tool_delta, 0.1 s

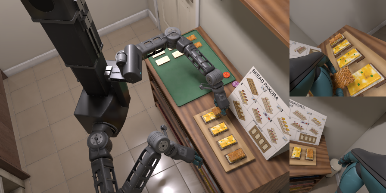R 4 1270 449, 0 100 0, 98 0 -21, 96, tips 15 -12 123, 21 106 124, 4 106 125, -13 107 122. L 217 1531 826, 0 100 2, -40 -2 92, 24, tips 17 -20 106, 16 -74 107, 7 -45 65, -10 -42 57. Base. Camera 2404, -12 84 53, 99 14 0

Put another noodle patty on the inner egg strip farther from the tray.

R500500500500500500500 L517445501500500500485t499497500i500503499m500500500r500501501
